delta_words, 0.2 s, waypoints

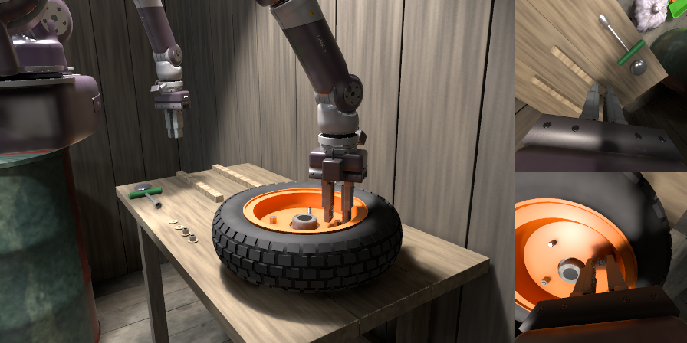R 137 279 686, 0 100 -1, 90 -1 -44, 23. L -253 193 1166, 0 100 0, -90 0 43, 13. Base. Camera 380, -1 27 96, 100 4 0

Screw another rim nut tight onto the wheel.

R left 2 up 30 away 2 ccw 15 L right 0 B500500500
